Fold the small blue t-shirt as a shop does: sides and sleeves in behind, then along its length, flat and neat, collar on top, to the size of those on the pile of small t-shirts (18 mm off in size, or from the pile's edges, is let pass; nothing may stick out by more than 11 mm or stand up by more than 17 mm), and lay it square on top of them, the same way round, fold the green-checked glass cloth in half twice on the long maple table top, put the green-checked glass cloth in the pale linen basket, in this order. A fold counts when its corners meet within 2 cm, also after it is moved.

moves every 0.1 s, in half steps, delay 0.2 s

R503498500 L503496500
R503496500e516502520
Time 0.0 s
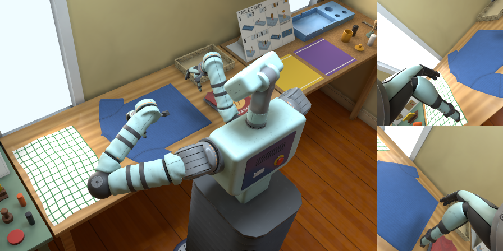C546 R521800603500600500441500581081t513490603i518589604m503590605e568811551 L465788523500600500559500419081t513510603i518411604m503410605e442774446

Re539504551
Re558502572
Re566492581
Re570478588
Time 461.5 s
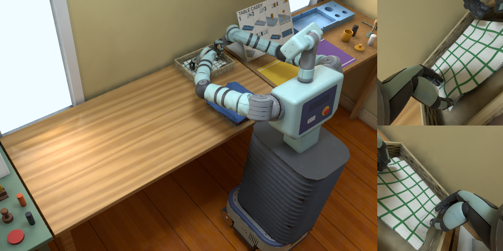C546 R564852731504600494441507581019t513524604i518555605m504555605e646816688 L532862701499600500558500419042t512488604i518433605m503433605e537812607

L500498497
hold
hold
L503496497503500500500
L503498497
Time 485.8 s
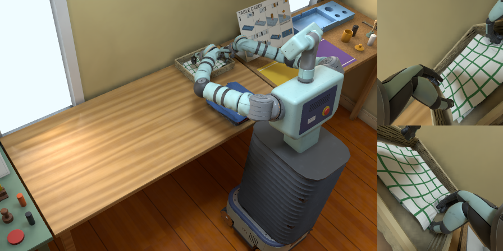C546 R571865731496600503427495568033t512517604i518562605m504562605e661827690 L534853702494599508558510419046t513490605i518432605m503431605e534809606

Rt501498501i500507500m500506500
Ri500507500m500506500
Rm500506500
Ri500503499
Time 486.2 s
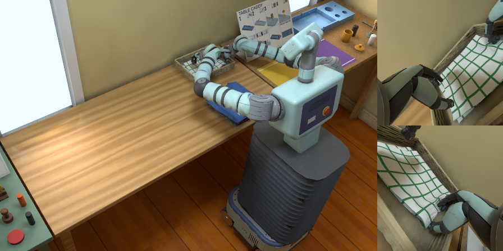C546 R571865731496600503427495568041t512517604i518571606m503571606e661827690 L534853702494599508558510419046t513490605i518432605m503431605e534809606

hold
hold
Ri500502500m500507499
hold
hold
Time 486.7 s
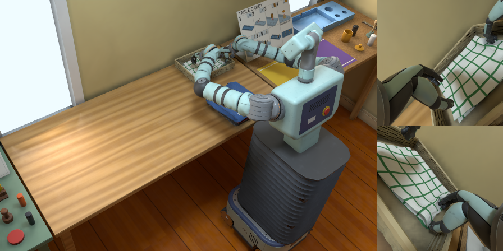C546 R571864731496600503427495568046t513517605i518576605m503576606e661827690 L534853702494599508558510419046t513490605i518432605m503431605e534809606

Ri500502500
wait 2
Ri500501500
Ri500501500
hold
Ri500501500
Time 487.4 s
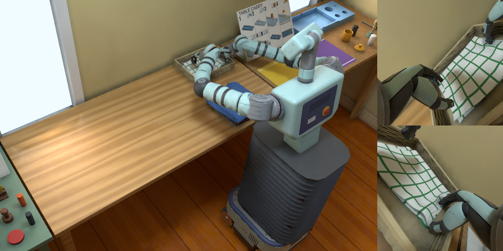C546 R571864731496600503427495568052t513517605i518580605m503582605e661827690 L534853702494599508558510419046t513490605i518432605m503431605e534809606

hold
Ri500501500
Ri500501500
R501498499
R501494499i500501500
R501488499i500501500
R501480499i500501500
R503476497i500501500
R503476497i500501500
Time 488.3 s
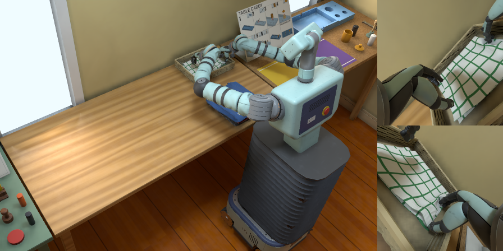C546 R571863731496600503427495568054t513516605i518582605m503582605e661827691 L534853703494599508558510419046t513490605i518432605m503431605e534809606

R503476500
R501476499
R501476499
R503476497
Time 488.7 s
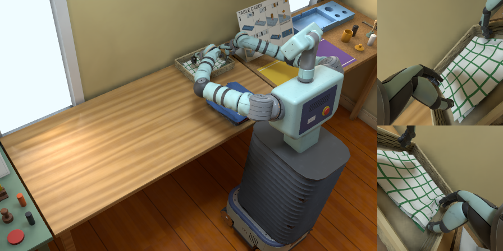C546 R571859731496600503427494568055t513515605i518583605m503583605e661826691 L534853702494599508558510419046t513490605i518432605m503431605e534809606

R503474497
R501476499
R500478497
R500478497
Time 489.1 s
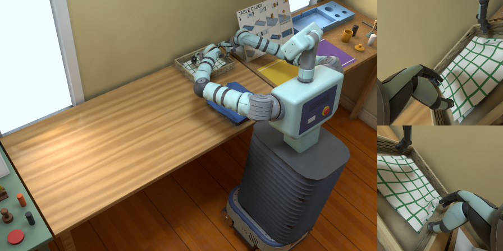C546 R572854731496600503427494568055t513515605i518583605m503583605e661824692 L534853702494599508558510419046t513490605i518432605m503431605e534809606

R501482499
R503488497
hold
hold
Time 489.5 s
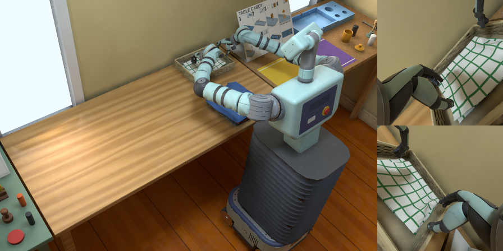C546 R571850731496600503427495568055t513515605i518583605m503583605e661822693 L534853702494599508558510419046t513490605i518432605m503431605e534809606

hold
R500492497t499484499i500496500m500497500 L497494494t500506500i500494500m500494500
R502486496t499479499i500502500m500502500 L493490493500502500500t500511500i500488500m500489500
R504480496t500481499i500504500m500504500 L489486491499506499500t500516499i500484500m500484500
R504474496 L486484488499508499500i500489500
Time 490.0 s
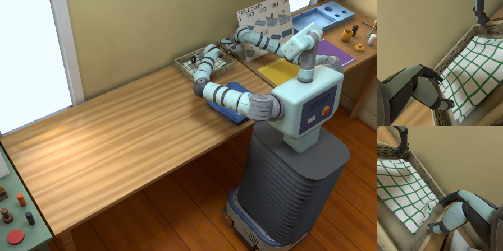C546 R571849731496600503427495568060t513508605i518581605m503581605e661822693 L533852702494599508558510419051t513493605i518429605m503428605e534809606

R506468495t500495500 L481482485497508500500i500494500
R509464492 L475484482496508498500t500503500
R512466492 L472488482497510497500
R510468491500502500500 L471492480497512497500
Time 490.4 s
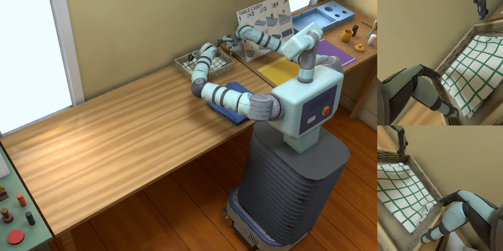C546 R572844731496600504427494568080t513493604i518586605m503586605e661820694 L529849700495600507553508416079t513506604i518414605m503415605e531807603

R512470489500504500500 L470496479497512500500
R516470488500504500500 L471498480497512500500
R518470487501504501500 L471496480499512499500
R519472485501504501500 L470496479499512499500
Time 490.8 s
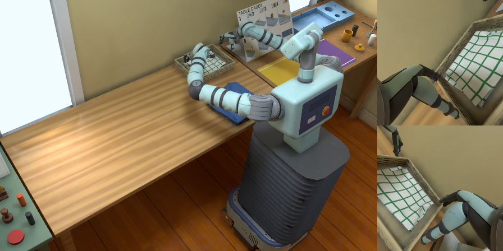C546 R575838729496600504428494569080t512493604i518586605m503586605e662818695 L523849696497600505546506411080t513507604i518414605m503414605e528806599

R520474484500504500500 L468498477497510500500
R522474483500504500500 L471498478499510499500
R525476480500504500500e515490508 L470496479499512499500
R526476478501504501500 L470496479497512500500
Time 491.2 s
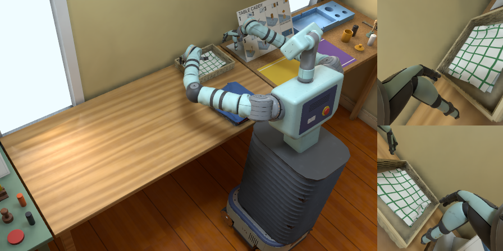C546 R579832726495600505430493572081t512493604i518586605m503586605e665818696 L516849692498600503538504407080t513507604i518414605m503414605e525806594

R528476477501504501500 L470498479497512500500
R529480476500506500500 L470498479499512499500
R529482476 L471498478499512499500
R529482476500504500500 L471498478497510500500
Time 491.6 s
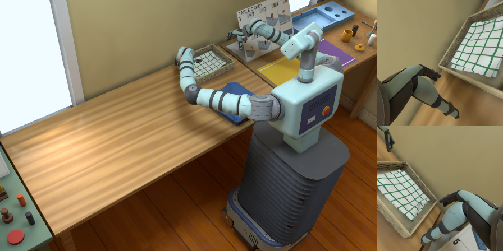C546 R584828721494600506433492574081t512493604i518586605m503586605e670816698 L508849687499600502529502404080t513507604i518414605m503414605e523806591

R526486478500504500500 L474498481497508500500
R523490481500502500500 L479498484500508500500
R518492487500502500500 L486498488500506500500
R512492489500502500500 L492498491
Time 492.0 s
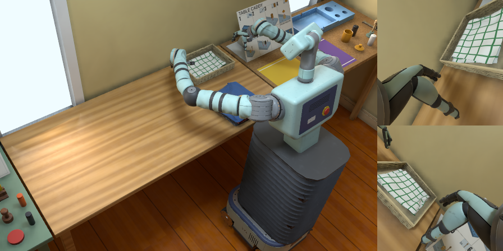C546 R590825716494600506435491576081t512493604i518586605m503586605e675816699 L502849683500600500521500402080t513507604i518414605m503414605e522806588

R507494493 L496496496
hold
L504496499500502500500
hold
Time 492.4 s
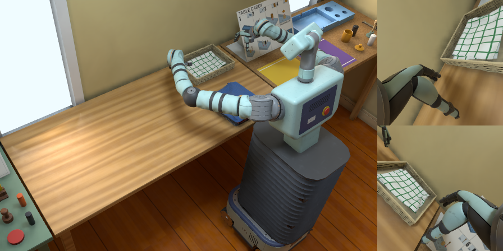C546 R592824715494600507436491576081t512493604i518586605m503586605e677815699 L500849682500600500519500402080t513507604i518414605m503414605e522806588

hold
L503490494500498500500
L505480490501496501500
L508468485501494501500
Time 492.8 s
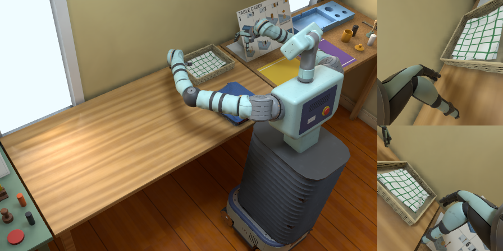C546 R592824715494600507436491576081t512493604i518586605m503586605e677815699 L500849682500600500519500402080t513507604i518414605m503414605e522806588

L512462478503492500500
L514456474503492500500
L517454471504492502500e486474470
L518456470504490502500
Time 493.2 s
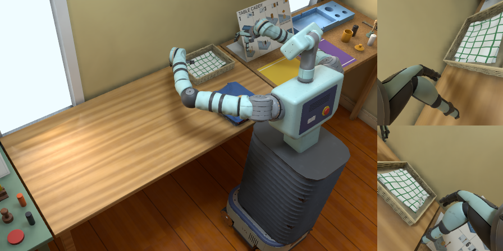C546 R592824715494600507436491576081t512493604i518586605m503586605e677815699 L502843678499600502524502403080t513507604i518414605m503414605e520804583

L518460467503490500500
L518462464501490499500
L520462463503488500500
L522464458501488501500
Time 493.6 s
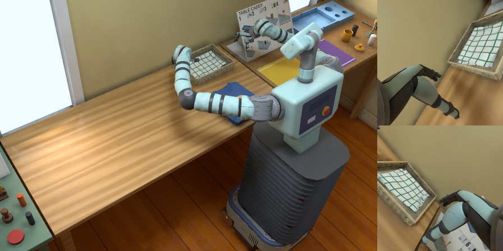C546 R592824715494600507436491576081t512493604i518586605m503586605e677815700 L505834672498600505531505405080t513507604i518414605m503414605e517798574

L523466457501490501500
L522468456503490500500
L522470456501490499500
L520474457500490500500
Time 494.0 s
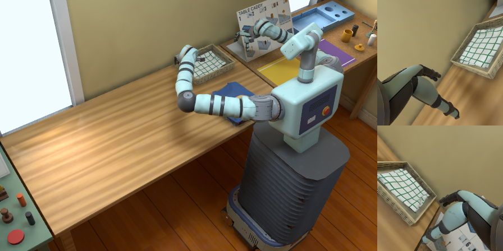C546 R592824715494600507436491576081t512493604i518586605m503586605e676815700 L509827663496600507539507408080t513507604i518414605m503414605e515793565

L520478460501492501500
L515484470500494500500
L512490481500496500500
L507494490
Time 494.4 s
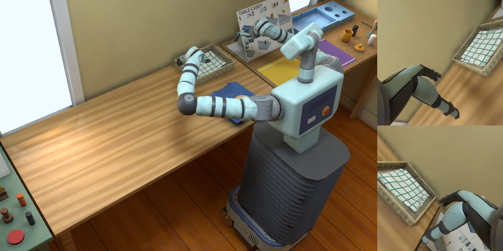C546 R592824715494600507436491576081t512493604i518586605m503586605e676815700 L513822654495600508545509411080t513507604i518414605m503414605e515788556

hold
hold
hold
hold
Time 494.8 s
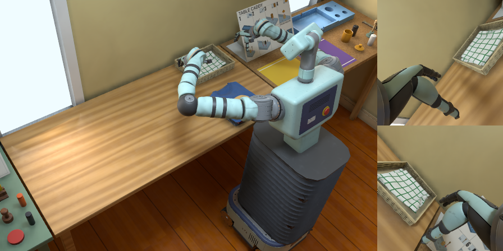C546 R592824715494600507436491576081t512493604i518586605m503586605e676815700 L514821652496600508547509412080t513507604i518414605m503414605e515787554

hold
hold
hold
hold
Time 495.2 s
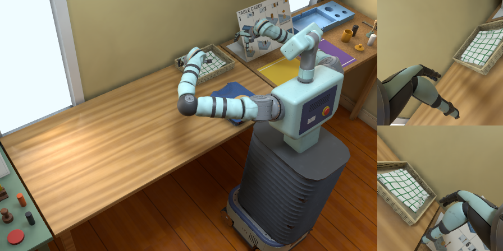C546 R592824715494600507436491576081t512493604i518586605m503586605e676815700 L514821652496600508547509412080t513507604i518414605m503414605e515787554

hold
hold
hold
hold
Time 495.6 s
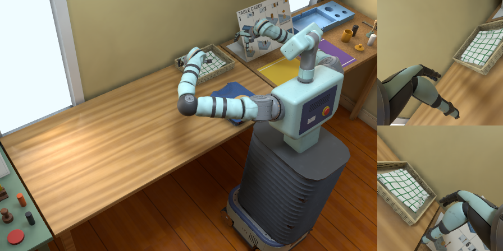C546 R592824715494600507436491576081t512493604i518586605m503586605e676815700 L514821652496600508547509412080t513507604i518414605m503414605e515787554

done
